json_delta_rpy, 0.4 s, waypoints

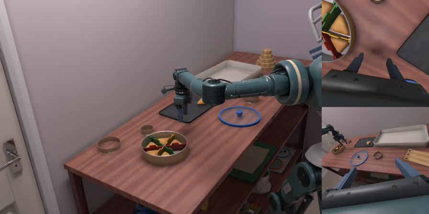R 444 -132 269, 32 83 -45, 91 -40 -9, 110. L 296 598 94, 0 1 -100, 87 -50 0, 66. Base. Camera -1124 879 864, 89 -11 -44, -16 -98 -7

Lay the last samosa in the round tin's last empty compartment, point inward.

{"right": {"position": {"x": 0.0, "y": 0.0, "z": 0.1}}, "left": {"position": {"x": 130.1, "y": -78.9, "z": -1.9}, "rotation": {"roll": -0.2, "pitch": -0.1, "yaw": -16.1}}}
